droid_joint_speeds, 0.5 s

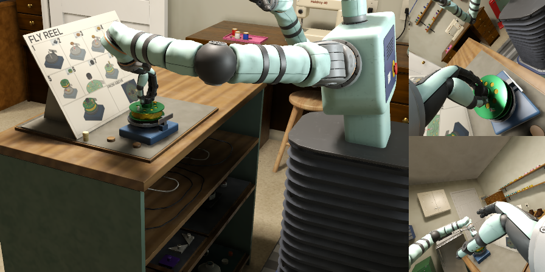R joints 43 43 4 133 -95 56 -139, 384 -82 332, -33 93 -14, 85 36 40, 81, tips 13 -10 103, 18 89 104, 3 90 105. L joints 84 79 -69 78 162 -95 -48, 536 319 116, 0 0 -100, 2 100 0, 25, tips 13 -21 105, 21 -58 105, 5 -59 105. Torso joints 189. Camera -154 1488 601, 37 -84 -40, -91 -42 3

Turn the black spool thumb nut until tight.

[0.00, 0.00, 0.00, 0.00, 0.00, 0.00, 0.00, 0.00, 0.000, 0.000, 0.000, 0.000, 0.000, 0.000, 0.000, 0.000, 0.000, 0.10, 0.49, -0.23, 0.98, -1.62, 1.37, 2.20, 0.59, 0.001, 0.009, 0.000, 0.000, -0.009, 0.000, 0.000, -0.007, 0.000, 0.000]
